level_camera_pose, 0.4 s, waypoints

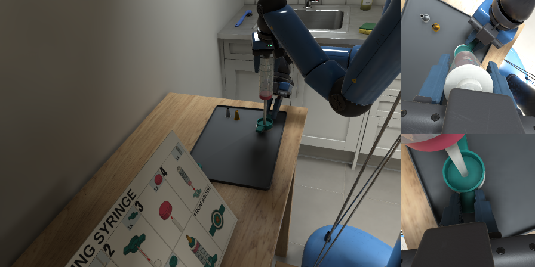R 193 665 1020, -32 81 -49, -84 0 54, 21. L 169 459 988, 1 94 34, 100 0 -5, 50. Base. Camera 696, -5 58 81, 100 9 0
R548666505468581451416500554021 L542615497501594534600500495050 B500500500

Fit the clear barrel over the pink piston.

R548667505469581451416500554000 L542628497501594534600500495043
